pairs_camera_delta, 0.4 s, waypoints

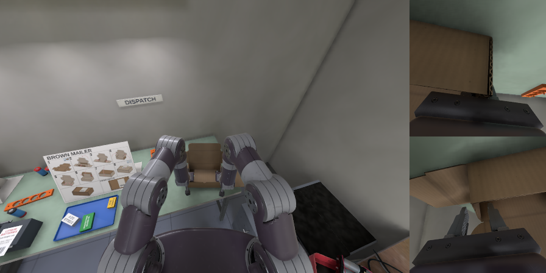R 109 238 880, 0 8 100, -100 0 0, 44. L -111 255 916, 0 16 99, -100 0 0, 13. Base. Camera 845, 0 -72 -69

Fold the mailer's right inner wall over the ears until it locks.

R: position x=+36 y=-29 z=-30 rotation rx=-5.3 ry=-9.3 rz=+2.2 grip=-18 | L: position x=-1 y=+1 z=+3 rotation rx=+0.8 ry=-0.1 rz=+0.0 grip=-9 | base forward=+0 left=+0 turn_left=+0.0
